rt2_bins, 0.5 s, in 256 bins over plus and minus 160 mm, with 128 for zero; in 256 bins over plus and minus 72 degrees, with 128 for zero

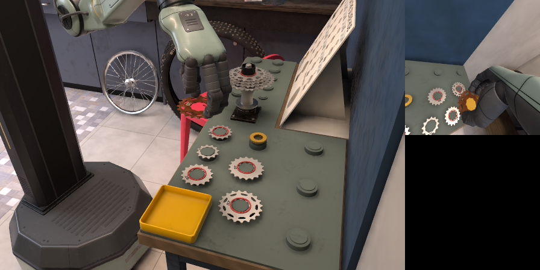R 714 -148 193, -2 -1 -100, 84 -54 -1, 56, tips 20 19 148, 31 91 150, 8 97 150, -14 52 68. Camera 1033 -659 530, -44 69 -57, 85 52 -3

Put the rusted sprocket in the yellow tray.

0 137 49 113 128 128 128 164 128 128 128 128 128 128 128 128 128 128 128 128
